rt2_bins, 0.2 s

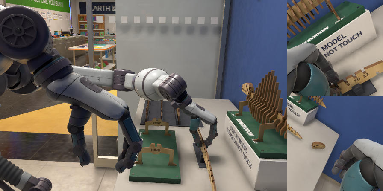R 652 -519 248, 0 -1 -100, 100 0 0, 50, tips 22 23 153, 30 93 155, 6 94 154. L 931 -62 58, 6 0 -100, -100 -2 -6, 1, tips 22 -46 153, 30 -67 154, 6 -67 154. Base. Camera 754 -917 489, -6 96 -28, 100 7 1

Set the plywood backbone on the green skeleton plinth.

0 128 128 128 128 128 128 147 128 128 128 128 128 128 128 128 128 128 128 136 128 128 128 255 128 127 128 128 129 128 128 128 127 128 128 128
